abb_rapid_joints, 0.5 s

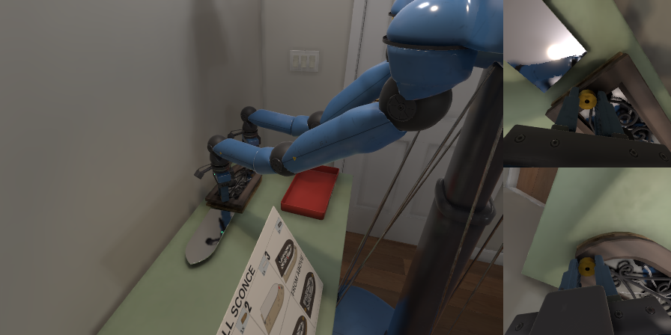R joints 10 36 57 0 -92 128, 633 -311 60, 1 0 -100, -67 74 0, 24. L joints -23 45 40 0 -85 -115, 627 -17 60, 0 0 -100, 67 -74 0, 26. Torso joints 735. Base. Camera 145 800 766, 34 -78 -53, -92 -38 -4
T_ROB_R: MoveAbsJ [9.8,35.6,57.2,0.1,-92.5,127.8], vmax, fine, tool0;
T_ROB_R: g_MoveTo 24.5;
T_ROB_L: MoveAbsJ [-23.1,44.9,40.2,0.0,-85.2,-114.8], vmax, fine, tool0;
T_ROB_L: g_MoveTo 25.8;
Set_torso [735.1];
Set_base [0.0,0.0,0.0];

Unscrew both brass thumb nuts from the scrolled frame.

T_ROB_R: MoveAbsJ [9.9,35.5,57.2,0.2,-92.5,76.9], vmax, fine, tool0;
T_ROB_R: g_MoveTo 20.4;
T_ROB_L: MoveAbsJ [-23.1,44.3,41.4,-0.1,-85.4,-64.0], vmax, fine, tool0;
T_ROB_L: g_MoveTo 19.8;
Set_base [-0.1,0.1,0.0];
